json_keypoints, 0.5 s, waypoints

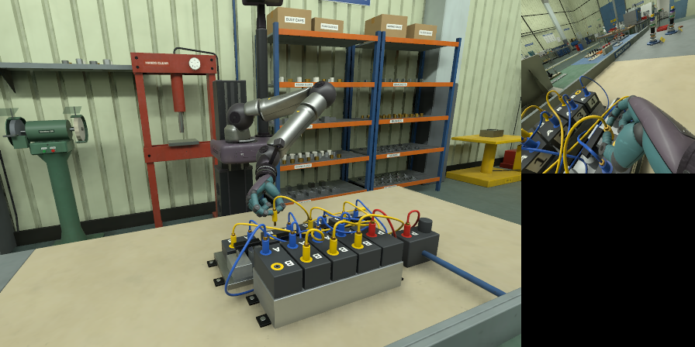R 601 -84 932, 78 21 -60, 25 -97 -1, 2, tips 18 35 106, 20 58 108, 7 45 62, -10 43 55, -22 42 51. Base. Camera 1195 -350 1212, -90 35 -25, 37 93 -3
{"arm": {"points": [507.8, -108.5, 1003.1, 598.1, -73.1, 931.6, 603.6, -94.1, 931.5], "thumb": [17.8, 34.7, 106.3], "index": [19.6, 58.0, 108.1], "middle": [6.6, 45.0, 62.0], "ring": [-9.9, 43.0, 55.5], "little": [-22.1, 42.0, 50.8]}, "base": [0.0, 0.0, 0.000]}

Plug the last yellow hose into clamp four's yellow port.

{"arm": {"points": [507.5, -109.7, 984.8, 598.2, -75.4, 913.4, 603.2, -94.9, 913.2], "thumb": [20.2, 49.8, 98.1], "index": [21.3, 43.3, 99.0], "middle": [6.5, 44.9, 62.1], "ring": [-10.0, 43.2, 55.2], "little": [-21.1, 41.1, 50.4]}, "base": [0.1, 0.8, 0.000]}
